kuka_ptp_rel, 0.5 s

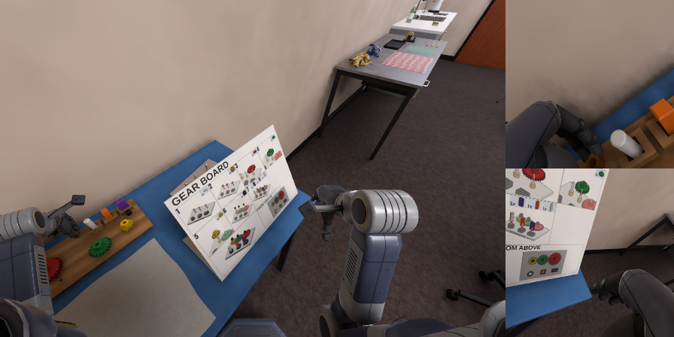R joints -9 18 6 135 -4 -116 0, 387 -181 1010, 0 0 -100, 100 0 0, 96, tips 15 -12 123, 21 106 124, 4 106 125, -13 107 122, -28 104 102. L joints 89 34 -54 90 18 -74 17, 398 576 888, 0 0 -100, -67 -74 0, 11, tips 15 -32 125, 23 -58 125, 6 -59 126, -10 -41 57, -21 -40 52. Torso joints 614. Base. Head 0 46. Camera 113 2 1476, 70 0 -72, 0 -100 0

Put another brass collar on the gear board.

R: PTP_REL {A1 -0.02, A2 -0.20, A3 0.00, A4 -0.07, A5 0.01, A6 0.25, A7 0.05}
L: PTP_REL {A1 -2.91, A2 1.97, A3 -2.00, A4 11.28, A5 2.57, A6 -10.21, A7 2.72}
L: GRIP(0.0)
L: SET_little({little_x -0.6, little_y -1.7, little_z -1.6})
